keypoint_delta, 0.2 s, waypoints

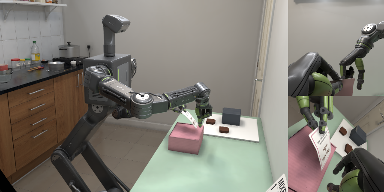R 294 511 1334, 7 100 -1, 30 -1 95, 11, tips 15 28 125, 15 65 125, 6 43 74, -10 40 66, -21 39 60. L 221 479 1420, 53 35 -77, -57 82 -2, 0, tips 16 -41 124, 17 -51 125, 7 -45 63, -10 -43 56, -22 -42 51. Base. Camera 662, 0 27 96, 100 -2 0

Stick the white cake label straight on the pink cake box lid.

R500501500501499499501499499t500500500i500500501m500500500r500500499l501500500 L500530500497504500503496500t502490496i501511496m500501500r500501500l500500500 B499500500
